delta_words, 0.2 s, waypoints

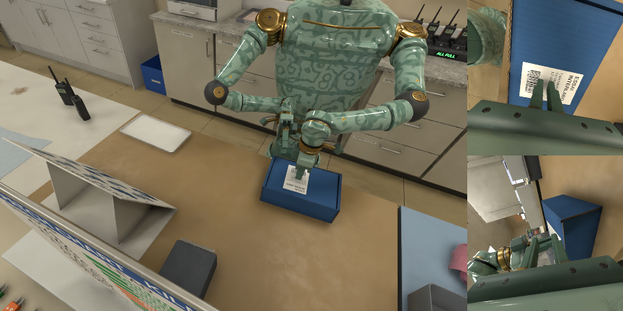R 206 598 622, -13 21 -97, 6 98 21, 26. L 249 623 524, -1 100 -2, -34 -3 -94, 9. Base. Camera 717, 3 72 70, 100 -4 0

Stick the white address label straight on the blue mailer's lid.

R left 36 up 14 away 15 open 3 L right 8 up 4 away 22 tipaway 0 open 1 B500500500
